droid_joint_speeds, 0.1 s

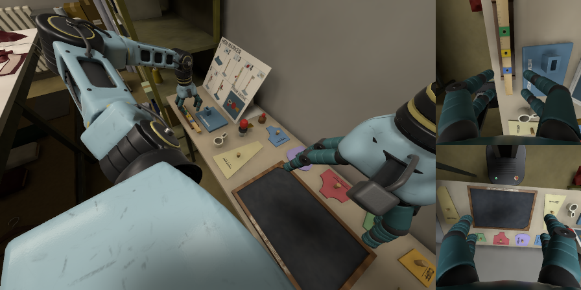R joints 120 14 -78 107 124 -98 8, 284 25 340, 0 0 -100, 0 100 0, 112, tips 19 -66 131, 19 66 131, -19 66 131, -19 -66 131. L joints 28 112 -54 94 -70 66 -25, 310 601 100, -1 -1 -100, 99 -15 -1, 46, tips 19 31 130, 19 -30 130, -19 -30 130, -19 30 130. Torso joints 670. Base. Camera 95 63 562, 34 49 -80, 82 -58 0

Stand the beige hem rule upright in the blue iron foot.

[0.00, 0.00, 0.00, 0.00, 0.00, 0.00, 0.00, 0.00, 0.000, 0.000, 0.000, 0.000, 0.000, 0.000, 0.000, 0.000, 0.000, 0.000, 0.000, 0.000, -0.06, -0.15, -0.06, -0.19, -0.03, -0.09, -0.10, 0.52, 0.000, 0.000, 0.000, 0.000, 0.000, 0.000, 0.000, 0.000, 0.000, 0.000, 0.000, 0.000, 0.000, 0.000, 0.000, 0.00]
